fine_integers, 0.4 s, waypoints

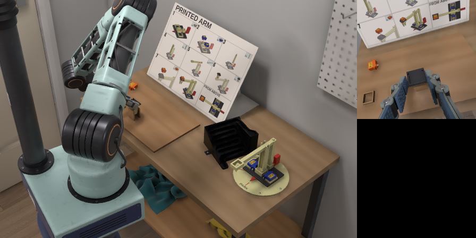R 325 452 90, 68 13 -73, 19 -98 0, 39. Base. Camera -258 -858 1211, 39 66 -64, 86 -51 0
32546,45218,9049,-28418,-2672,-11337,3878,0,0,0

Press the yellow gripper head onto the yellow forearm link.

33615,41343,13894,-28887,-1052,-11513,2929,-1,11,0
